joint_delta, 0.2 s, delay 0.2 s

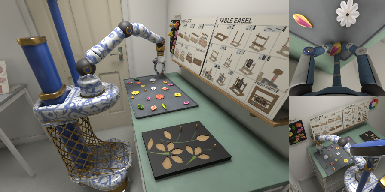R joints -19 51 10 66 -8 63 -70, 599 239 60, 1 0 -100, -15 99 0, 26, tips 0 -23 147, 18 10 147, -17 10 147. Torso joints 528. Base. Camera 262 -858 470, 14 86 -49, 98 -19 -6

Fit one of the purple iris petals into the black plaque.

R584395464689537414574485t500504499i499497499m502497499 B500500500
